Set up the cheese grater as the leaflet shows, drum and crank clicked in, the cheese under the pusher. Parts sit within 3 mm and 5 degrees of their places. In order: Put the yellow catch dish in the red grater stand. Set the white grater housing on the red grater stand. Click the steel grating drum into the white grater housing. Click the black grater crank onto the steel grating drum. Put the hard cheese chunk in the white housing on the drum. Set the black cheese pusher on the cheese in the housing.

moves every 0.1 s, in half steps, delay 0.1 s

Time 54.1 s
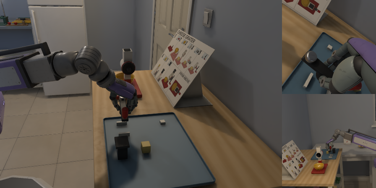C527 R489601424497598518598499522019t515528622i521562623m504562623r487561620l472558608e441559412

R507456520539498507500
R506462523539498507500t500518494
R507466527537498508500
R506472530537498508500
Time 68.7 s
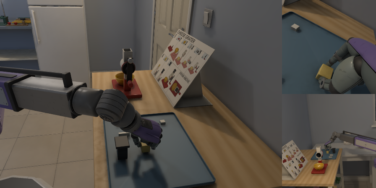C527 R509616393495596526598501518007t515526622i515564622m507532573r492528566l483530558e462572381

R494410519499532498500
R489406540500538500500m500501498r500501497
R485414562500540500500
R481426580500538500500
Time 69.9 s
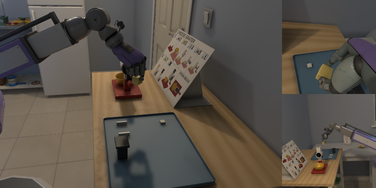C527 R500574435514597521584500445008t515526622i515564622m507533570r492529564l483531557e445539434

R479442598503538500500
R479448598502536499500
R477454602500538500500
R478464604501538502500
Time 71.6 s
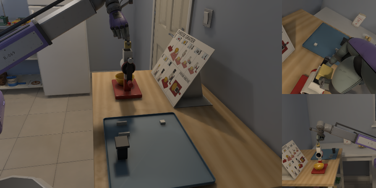C527 R487561495525597506522500402008t515526622i515564622m507533570r492529564l483531557e446525507

hold
R499498496
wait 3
R498498497
R498502497
R497504495
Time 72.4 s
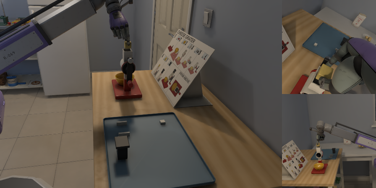C527 R487561495525597506522500403008t515526622i515564622m507533570r492529564l483531557e446524507

R498506494
R498504494500502500500
R498506497t502509498
R499508498
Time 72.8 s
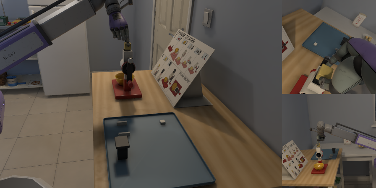C527 R487562494525597506522500402008t515526622i515564622m507533570r492529564l483531557e445526506

R499510498
R499508498
R499508498
R499508498
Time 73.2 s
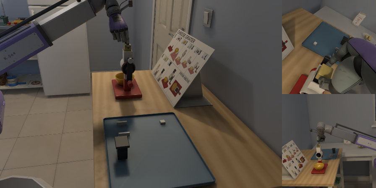C527 R487564495525597505521500402008t516526622i515564622m507533570r492529564l483531557e445527506

R500510497
hold
R498502497
hold
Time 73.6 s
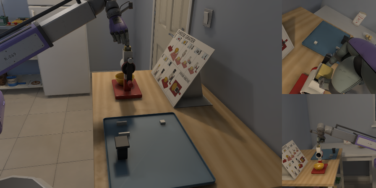C527 R487566495525597505521500402008t516526622i515564622m507533570r492529564l483531557e445529506

R499498498
hold
hold
hold
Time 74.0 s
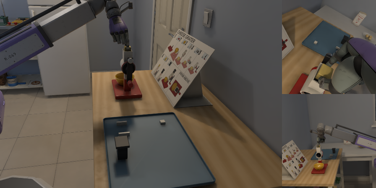C527 R487566495525597505521500402008t516526622i515564622m507533570r492529564l483531557e445529506

Rt500504499i500496499r500500499
Rt501500500i500499500r500500499l501500500
R499496498t500499500i500501500r499500500l499500500
Rr499500500l499500500
Rt500499500i500501500r500500499l500500501
R498494497t500499500i500501500r501500500l501500500
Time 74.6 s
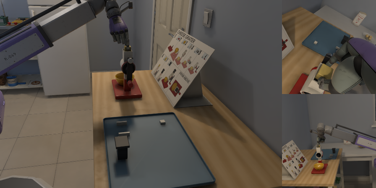C527 R487566495525597505521500402010t516524622i515566623m507533570r492529564l482531556e445529506

R499482496t500495500i500505500m500500501r500500501l501500501
R500468497t500492500i500510500m500502505r499501505l500500506
R499464498t499490500i500513500m500501510r499500506l500500509
R499468498t499490500i500514500m500502512r500500504l500501510
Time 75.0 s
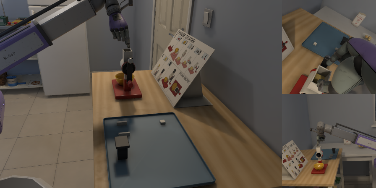C527 R487562495525597505521500402021t516518622i515574623m507534573r492529568l482531560e445526506

R498480497t499489500i500513500r500500506l500501505
Ri500509499m499502506l500502504
R499498498t500495500m499501504r499501503l500501502
Rr499501502l500501502
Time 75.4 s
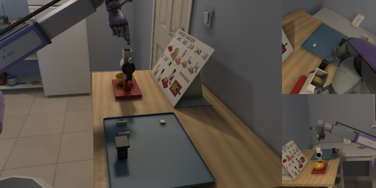C527 R487559494525597505521500402041t515507622i515589622m506536585r492529575l482532567e445523506

Rt500499500i500501500r500501502l500500502
R503498483498494501500t500497500i500503500r500501502
R509498457497484502500t500497500i500503499
R515500428497474502500l501500501
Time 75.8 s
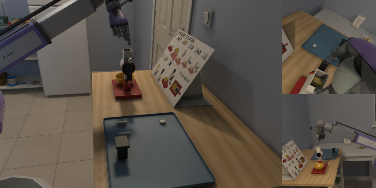C527 R487559493524597505524499403045t515504622i515591622m506536586r492531577l481532569e446523506

R517500407495466503500l501500501
R518502394494460502500
R517506392494458502500l500500501
R514512395494460502500
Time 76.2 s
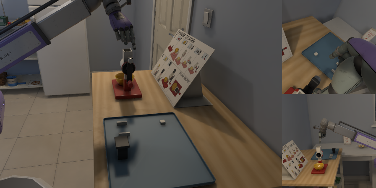C527 R491560475520598508547497412047t515502622i515592622m506536586r491531578l482532570e444524488

R511518397492460503500
R508524397492460503500
R503528397493458505500
R501534401493460505500
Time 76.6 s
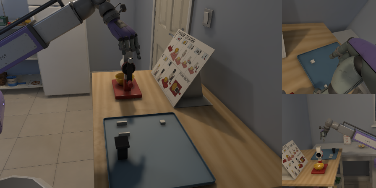C527 R493564454515598508570495429047t515502622i515592622m506536586r491531578l482532570e442528465

R498540401492460503500
R498544404494460502500
R495546403495460503500
R494548404493460505500
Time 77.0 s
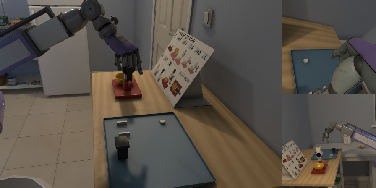C527 R493572434510599508588495452047t515502622i515592622m506536586r491531578l482532570e440535443

R494548404492460503500
R494548404492458503500
R494548404493458505500
R494548404493460505500
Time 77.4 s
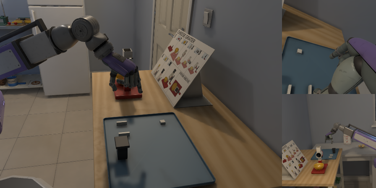C527 R492582415506600506598496479047t515502622i515592622m506536586r491531578l482532570e438543422

R494548404492460503500
R494546409492460503500
R493542414493462505500
R495536427495470503500
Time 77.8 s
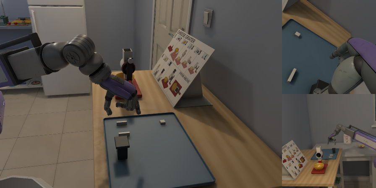C527 R491592396502600502600498507047t515502622i515592622m506536586r491531578l482532570e440550400

R496530442497476502500
R497518465497484502500
hold
R498500497
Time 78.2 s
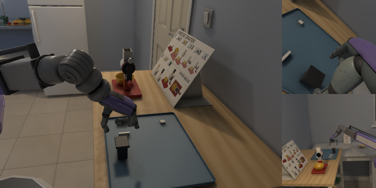C527 R490598386500600500597500522047t515502622i515592622m506536586r491531578l482532570e442554387

hold
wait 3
R500500503
R501500504
hold
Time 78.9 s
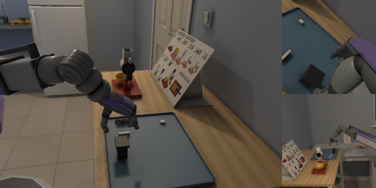C527 R490598386500600500597500522047t515502622i515592622m506536586r491531578l482532570e442554386

hold
hold
R498520501500502497500t500503500i500497501
R498542501t500507500i500493501
R498550501500502500500t500510500i500490501
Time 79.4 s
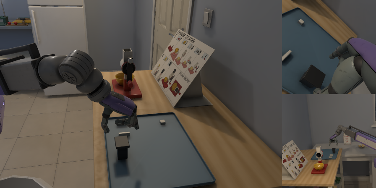C527 R490599386500600500598500522046t515503622i515592622m506536586r491531578l482532570e442555387

R498542501500502500500t500510500i500489501
R498534501t500508500i500489500
R498526501i500489500
R500514500t500504500i500493500
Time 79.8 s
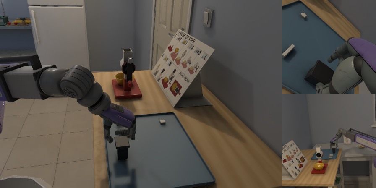C527 R490608386501600500598499521028t515514622i516579623m506536586r491531578l482532570e441563387

Rt499505500i499496500
Rt500507500i499497500
Rt500499499i500496499
Rt500504498i501490498m501499497r500499497l501500498
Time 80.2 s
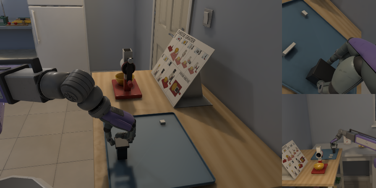C527 R490610386501600500598499521021t515518623i515573623m506536586r491531578l482532570e441565387

Rt501510497i502484497m501498496r500499496l502499496
Rt502514497i502487498m500498496r500499496
Rt501515497m500498496r500499496l502500496
Rt501515497i501487498m500498496r500499496l502500496
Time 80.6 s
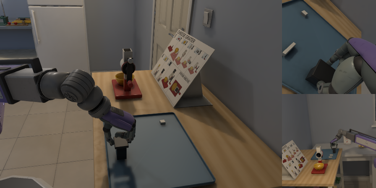C527 R490610386501600500598499521020t515517622i515569622m507534583r492530575l483531567e441565387

Rm500499496r500499496l501499496
Rm500499496r500499496l501499496
Rm500499496r500499496l500499496
Ri502486497m500499496r500499496
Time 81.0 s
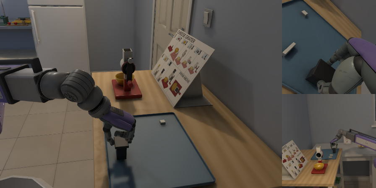C527 R490610386501600500598499521019t515518621i515570623m507533578r492529571l484530561e441565387

Rm500499496r500499496l500501498
hold
R498484501m500500497r500500497l500501499
R498456501
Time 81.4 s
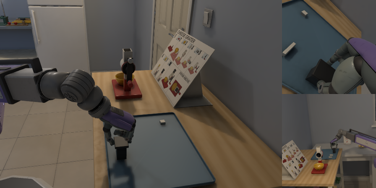C527 R490610386501600500598499521018t515517621i515569623m507531573r492528567l483531558e441565387

R500426507
R499404520m500501498r500501498
R501402543
R502412569
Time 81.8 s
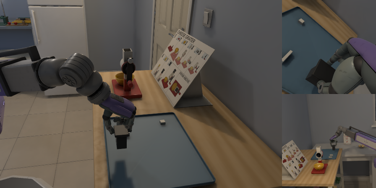C527 R490597388501600500598499521018t515517621i515569623m507532571r492528565l483531557e441554389

R505426590
R506436599501498502500
R506442601
R507444603
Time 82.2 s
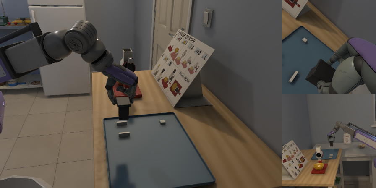C527 R491582404500600500598500521019t515517621i515569623m507533570r492529565l483531557e442541402

R504444603
R506444601503500500500
R505444604
R506444601
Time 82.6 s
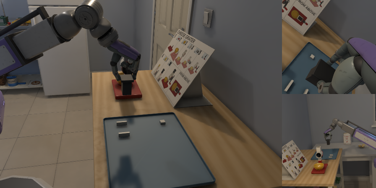C527 R492570425500600500598500521019t515517621i515569623m507533570r492529565l483531557e444531419

R504444603
R504444603t500514498r500500498l501500500
R503448605501498502500
R502456606
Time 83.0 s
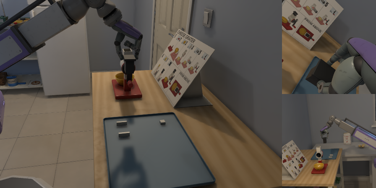C527 R493559446499600500598500521019t515517622i515569623m507533570r492529565l483531557e445522436

R497464607
R493474601
R490484597
R486492595
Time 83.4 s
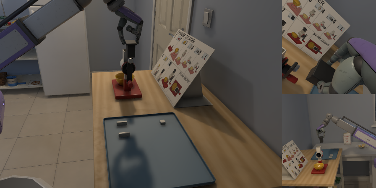C527 R493552467499600500598501522019t514517622i515569623m507533570r492529564l483531556e446515454

R484500592
R482506589
R482510579
R486508564
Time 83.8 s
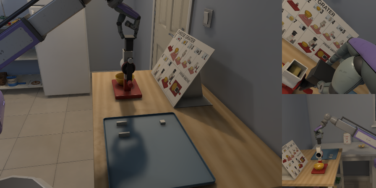C527 R490552486499600500598501522019t514517622i515569623m507533570r492529564l483531556e444515470

R490506539
R495502518
hold
hold
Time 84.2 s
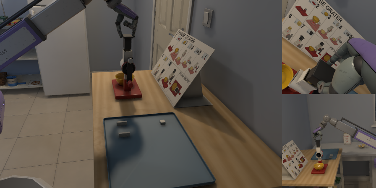C527 R488553496499600501598501522019t514517622i515569623m507533570r492529564l483531556e442516478

hold
hold
hold
R498498494
hold
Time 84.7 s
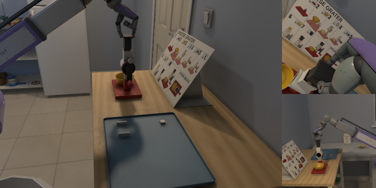C527 R488553496499600501598501522019t514517622i515569623m507533570r492529564l483531556e442516478

hold
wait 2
R500502500
R501506502501502502500
R501508502
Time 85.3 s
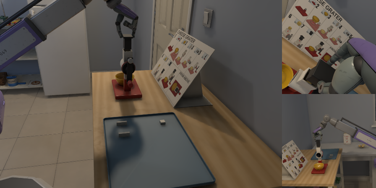C527 R488554495499600501598501522019t514517622i515569623m507533570r492529564l483531556e442516478

R500508500
R499508498
R499508498
R499508498
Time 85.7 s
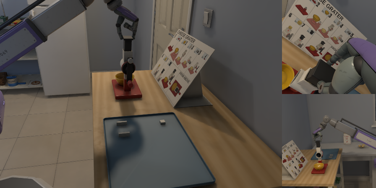C527 R488556496498600501598502521019t514517622i515569623m507533570r492529564l483531556e443518478

R499510498
R499508498
R499508498
R499506498
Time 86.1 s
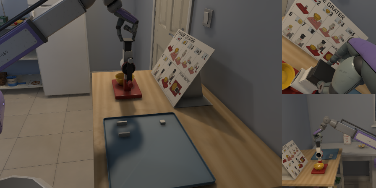C527 R488558496498600501598502521019t514517622i515569623m507533570r492529564l483531556e443520478

R497508500502502499500
R497508500
R497508500
R499508498
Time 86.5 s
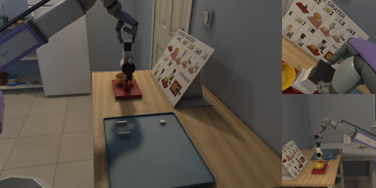C527 R488560496498600502598501520019t514517622i515569623m507533570r492529564l483531556e442522478

R499508498
hold
hold
hold
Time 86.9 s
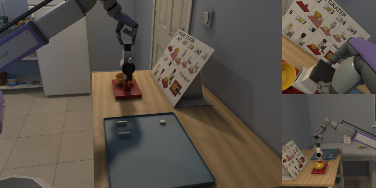C527 R488561496498600502598501520020t514516622i515570623m507533570r493529564l483531556e442523478

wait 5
Rt501508499i501493499r500500499
Rt500501500i500499500r500500499
Rt500499500i500501500r499500500
Rr499500500
Rt500499500i500501500r500500499
Rt500499500r500500499
Rt500495500i500504500
Ri500509500m500500506r500500504l500500506
Rt501498500m500501505r499501509l500500505
Rt501501500i500506500m500502511l499501509
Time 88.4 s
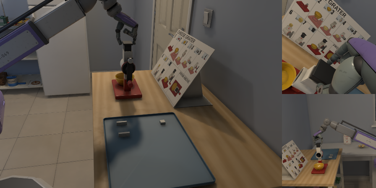C527 R488561496498600502598501520028t514512622i515576623m507532571r492528566l483531558e442523478

R499486498m499502511l500500504
R498462497m499503509r500502505l499501505
R489438495i500501500m500501503r500501503l500501504
R475428493m500501503r500501503l500501506
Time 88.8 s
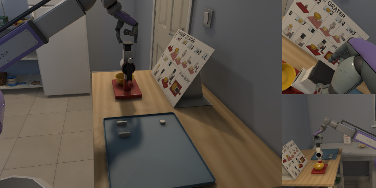C527 R488558496499600502598501520031t515513622i515581623m506535584r492530574l482531565e442521478

R467432491m500501502
R465448493l500501502
R473468492
R485484496
